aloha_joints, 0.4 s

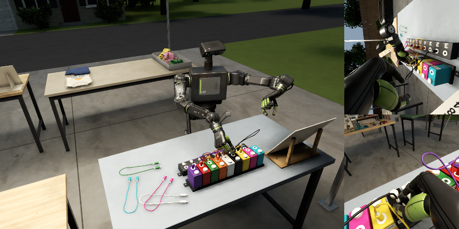R joints 83 7 -78 44 55 -42 86, 761 7 124, 29 63 -72, 91 -42 0, 0, tips 17 36 124, 16 56 126, 6 45 63, -10 43 56, -22 42 51. L joints 95 49 -68 72 113 -66 -90, 630 243 277, 71 -9 -70, 13 99 0, 13, tips 15 -27 124, 15 -67 125, 6 -44 74, -10 -40 66, -22 -39 60. Torso joints 358. Base. Camera 1755 -349 935, -87 3 -49, 5 100 -4
[1.653, 0.850, -1.187, 1.252, 1.971, -1.155, -1.578, 0.14, 0.015, -0.027, 0.124, 0.015, -0.067, 0.125, 0.006, -0.044, 0.074, -0.010, -0.040, 0.066, -0.022, -0.039, 0.060, 1.457, 0.122, -1.363, 0.769, 0.955, -0.729, 1.505, 0.00, 0.017, 0.036, 0.124, 0.016, 0.056, 0.126, 0.006, 0.045, 0.063, -0.010, 0.043, 0.056, -0.022, 0.042, 0.051, 0.358, 0.000, 0.000, 0.000]

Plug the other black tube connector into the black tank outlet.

[1.654, 0.847, -1.188, 1.247, 1.971, -1.156, -1.580, 0.14, 0.015, -0.027, 0.124, 0.015, -0.067, 0.125, 0.006, -0.044, 0.073, -0.010, -0.040, 0.066, -0.021, -0.039, 0.059, 1.445, 0.117, -1.368, 0.758, 0.954, -0.730, 1.501, 0.00, 0.019, 0.067, 0.109, 0.023, 0.024, 0.109, 0.006, 0.045, 0.064, -0.011, 0.042, 0.057, -0.021, 0.042, 0.051, 0.358, 0.000, 0.000, 0.000]
